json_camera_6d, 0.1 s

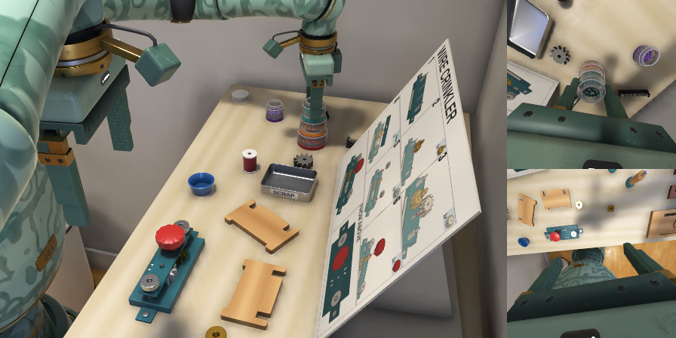R -151 4 543, 2 80 60, -15 60 -79, 110. L 116 -121 1058, 2 80 60, -5 -60 80, 45. Base. Camera 622, -2 -80 -60
{"right": {"position": [-0.151, 0.004, 0.543], "rotation": [0.988, 0.077, -0.131, -0.151, 0.596, -0.789], "gripper": 0.110}, "left": {"position": [0.116, -0.121, 1.058], "rotation": [-0.999, 0.041, -0.027, -0.046, -0.596, 0.802], "gripper": 0.045}, "base": [0.000, 0.000, 0.000]}

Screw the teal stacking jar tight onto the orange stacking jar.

{"right": {"position": [-0.149, 0.004, 0.544], "rotation": [0.988, 0.078, -0.130, -0.151, 0.595, -0.790], "gripper": 0.110}, "left": {"position": [0.117, -0.110, 1.066], "rotation": [-0.981, -0.110, 0.163, 0.196, -0.593, 0.781], "gripper": 0.035}, "base": [0.000, 0.000, 0.000]}
